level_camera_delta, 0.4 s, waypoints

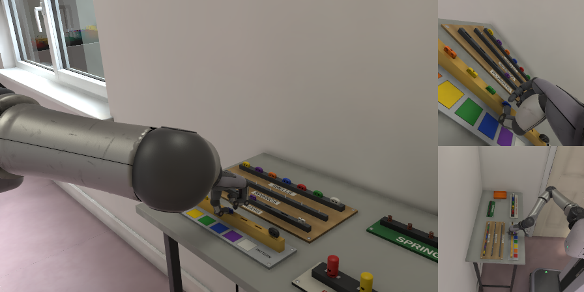R 4 455 763, 8 99 6, 82 -10 57, 5, tips 15 26 90, 15 50 92, 5 37 57, -8 35 51. Base. Camera 1265, -2 38 93, 100 5 0

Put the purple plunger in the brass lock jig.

R515490520500500500499t500502500i500501499m500500504r500499504 B500500500
